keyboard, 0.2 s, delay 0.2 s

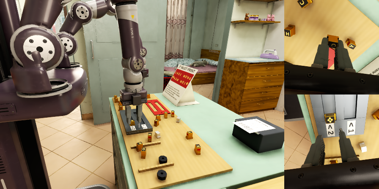R -33 302 578, 0 100 0, 94 0 34, 32. L -12 291 964, -1 100 0, 78 0 63, 17. Base. Camera 375, 0 32 95, 100 0 0

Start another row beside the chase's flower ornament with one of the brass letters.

R> d10 f4 s41 q4 L> r1 s45 q22 x17
